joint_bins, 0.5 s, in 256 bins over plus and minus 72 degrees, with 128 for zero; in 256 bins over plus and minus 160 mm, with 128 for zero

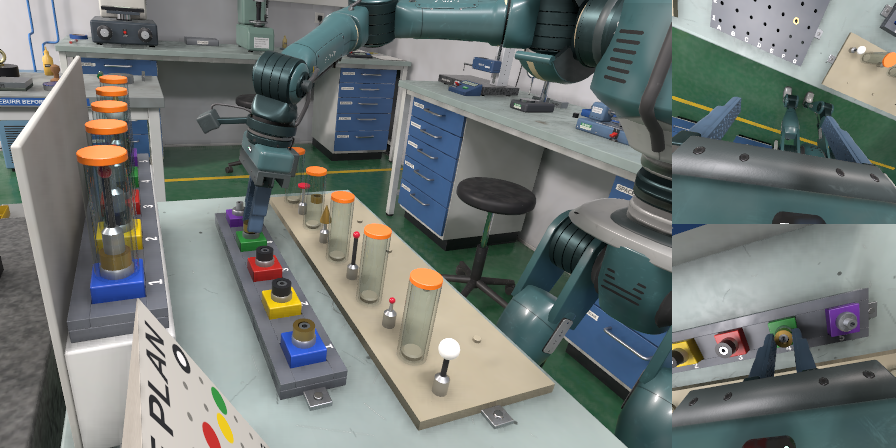R joints 86 48 -102 83 -98 68 -133, 553 -297 913, 17 -3 -98, -15 -99 0, 23. L joints -25 131 41 117 126 -81 47, 370 251 1159, 0 0 -100, 0 -100 0, 110. Torso joints 441. Base. Camera 794 304 1213, -49 -76 -42, -86 51 8

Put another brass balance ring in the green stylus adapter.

128 128 128 128 128 128 128 83 128 128 128 128 128 128 128 255 128 128 128 128
